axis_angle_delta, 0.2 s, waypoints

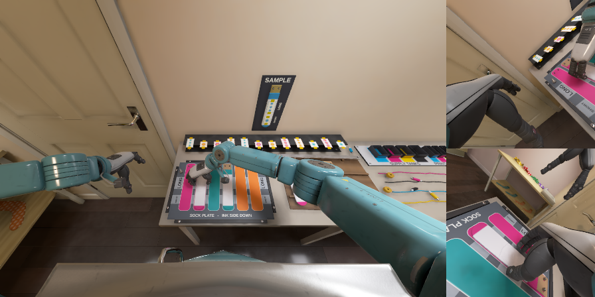R 419 99 25, -1 0 -100, -1 100 0, 46, tips 15 17 124, 21 77 126, 4 77 125. L 379 312 162, 0 0 -100, -100 0 0, 96, tips 15 12 123, 21 -106 124, 4 -106 125. Base. Head 0 50. Camera 111 0 627, 64 0 -77, 0 -100 0

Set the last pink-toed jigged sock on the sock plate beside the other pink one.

right position: 0.2 -4.1 3.5; gripper: 5.1; thumb: 0.0 -0.3 0.0; index: 0.0 0.3 0.0; middle: 0.0 0.3 0.0
base: 0.0 -0.1 0.0
head: -0.9 -1.0
